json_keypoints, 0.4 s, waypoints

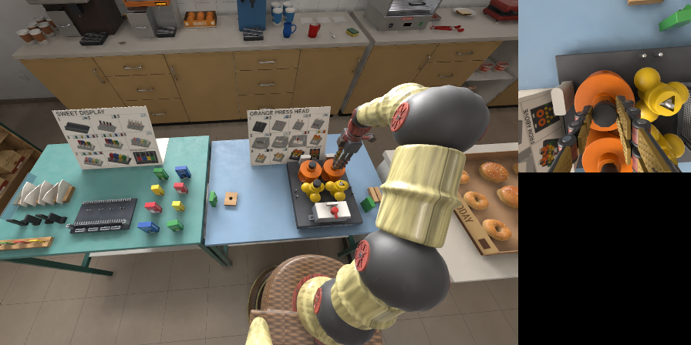R 605 -141 171, 0 1 -100, -100 -10 0, 34. Base. Camera 48 194 926, 53 3 -85, 6 -100 0
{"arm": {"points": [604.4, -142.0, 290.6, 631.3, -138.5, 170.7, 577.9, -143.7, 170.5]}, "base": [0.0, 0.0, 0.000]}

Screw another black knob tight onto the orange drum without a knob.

{"arm": {"points": [603.8, -141.2, 290.0, 622.5, -154.4, 170.1, 586.8, -127.3, 170.0]}, "base": [0.1, 0.4, 0.000]}
